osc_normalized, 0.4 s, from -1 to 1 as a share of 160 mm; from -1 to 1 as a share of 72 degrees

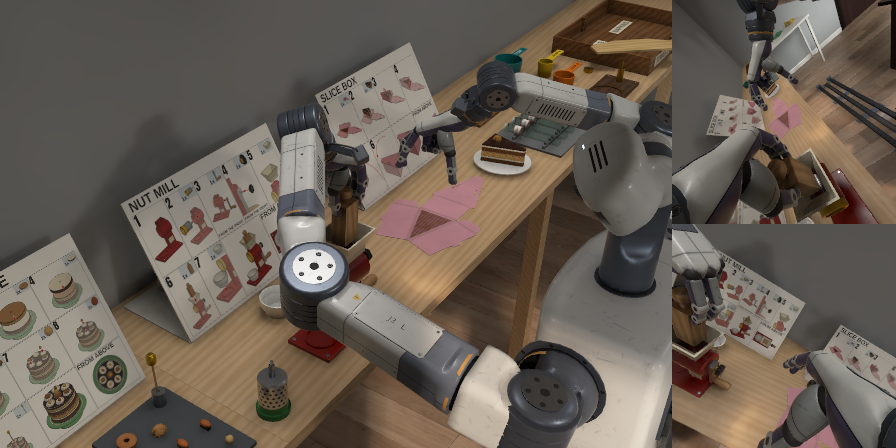R 536 -325 1123, 0 17 -99, 100 -2 0, 96, tips 15 -11 123, 24 106 124, 6 105 125, -10 40 66, -22 39 60. L 588 -117 1130, 1 -1 -100, 1 100 -1, 36, tips 15 -20 124, 24 -70 126, 6 -70 126, -10 -43 56, -22 -42 51. Base. Camera -162 987 1956, 48 -69 -55, -82 -58 1

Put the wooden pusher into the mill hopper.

[0.000, 0.000, 0.000, 0.000, 0.000, 0.000, -1.00, 0.000, 0.000, 0.000, 0.000, 0.000, 0.000, 0.000, 0.000, 0.000, 0.000, 0.000, 0.000, 0.000, 0.000, 0.000, -0.003, 0.000, -0.175, 0.000, 0.000, 0.000, 0.57, 0.000, 0.000, 0.000, 0.000, 0.000, 0.000, 0.000, 0.000, 0.000, 0.000, 0.000, 0.000, 0.000, 0.000, 0.000, 0.000, 0.000, 0.000]
